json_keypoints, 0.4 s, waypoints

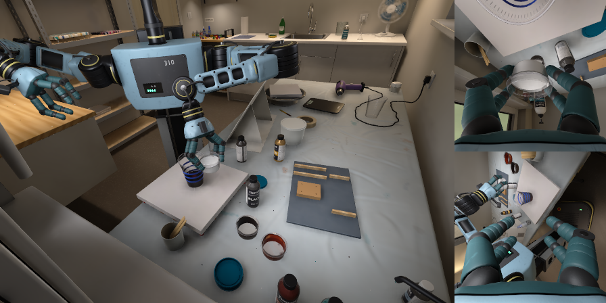R 297 -259 375, 12 69 -71, -12 -70 -70, 48, tips 18 -32 131, 19 32 131, -19 32 131, -19 -32 131. L 431 131 204, 39 19 -90, -43 90 0, 47, tips 19 30 130, 19 -32 131, -19 -34 131, -19 33 131. Base. Camera 961 136 602, -82 8 -57, 14 99 -6
{"right": {"points": [282.6, -341.8, 460.5, 300.6, -234.8, 399.1, 292.6, -282.3, 351.4], "thumb": [18.5, -31.8, 131.3], "index": [18.6, 32.2, 130.9], "middle": [-18.6, 32.5, 131.1], "ring": [-18.6, -32.0, 131.1]}, "left": {"points": [383.6, 109.0, 312.3, 416.1, 161.3, 204.0, 445.1, 101.1, 204.3], "thumb": [18.8, 30.5, 130.4], "index": [18.6, -32.4, 131.0], "middle": [-18.6, -33.8, 130.7], "ring": [-18.6, 32.6, 130.7]}, "base": [0.0, 0.0, 0.000]}

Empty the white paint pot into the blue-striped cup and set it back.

{"right": {"points": [282.5, -342.0, 460.5, 300.5, -234.9, 399.1, 292.5, -282.5, 351.3], "ring": [-18.6, -32.6, 130.9]}, "left": {"points": [302.1, 37.4, 311.3, 329.2, 87.4, 202.5, 358.3, 44.4, 202.3], "thumb": [18.8, 24.9, 130.1], "index": [18.6, -25.2, 129.6], "middle": [-18.6, -25.6, 129.7], "ring": [-18.6, 24.6, 129.1]}}
